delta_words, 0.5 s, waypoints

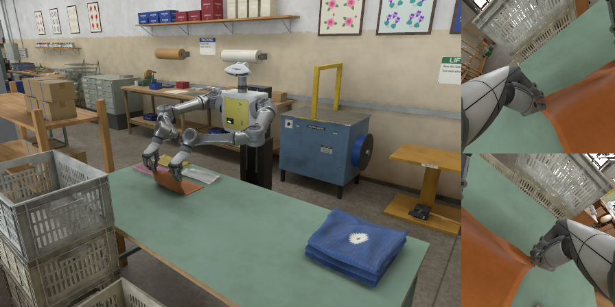R -446 690 1714, 3 100 4, -65 5 -76, 0, tips 17 40 135, 26 55 136, 5 53 136, -11 51 132. L -288 692 1577, 4 100 4, 65 -5 76, 0, tips 17 -42 135, 26 -54 136, 4 -52 136, -11 -51 131. Base. Camera 1600, 0 33 94, 100 1 0

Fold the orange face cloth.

R right 4 up 2 away 9 tipnear 6 ccw 1 tipleft 5 open 1t504532485i494480491m500490494r500500500 L right 12 up 2 away 9 tipnear 6 ccw 1 tipleft 5t505466484i494519492m502510494r500499500 B500500500
